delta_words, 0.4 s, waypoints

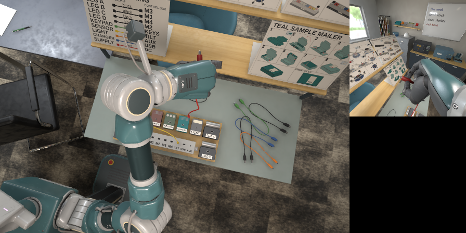R 58 492 207, 20 82 54, 98 -20 -5, 0, tips 17 35 106, 19 56 108, 7 45 62, -11 43 56, -22 42 51. Base. Camera 2155, -1 99 16, 100 1 0

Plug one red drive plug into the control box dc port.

R right 0 open 1t502512494i502490494m500500500r500500500l501500500 B500499384
